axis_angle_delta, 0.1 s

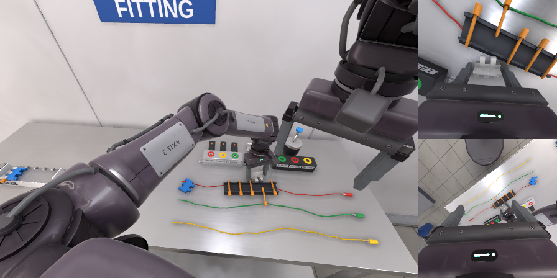R 374 9 444, 0 0 -100, 0 100 0, 110. L 617 138 20, -11 -14 -98, -79 61 0, 68. Base. Camera 125 48 669, 60 41 -69, 57 -82 0

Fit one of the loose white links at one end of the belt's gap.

right position: 0.0 0.0 0.0
left position: 0.1 -0.1 -0.2; rotation: -0.16 -0.87 0.47 0.1
base: 0.0 0.0 0.0
